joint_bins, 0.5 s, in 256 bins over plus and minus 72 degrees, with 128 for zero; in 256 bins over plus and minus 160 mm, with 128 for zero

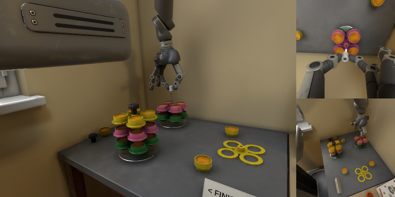R joints 6 49 29 96 -51 43 -57, 658 149 196, 14 0 -99, 0 100 0, 15, tips 0 -22 175, 30 95 176, 0 16 177, -30 94 176. Torso joints 923. Camera -59 -277 324, 76 61 -22, 61 -79 -8

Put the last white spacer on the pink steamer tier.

126 131 126 127 127 126 130 0 128 128 128 128 128 128 128 128 128 128 128 128 128
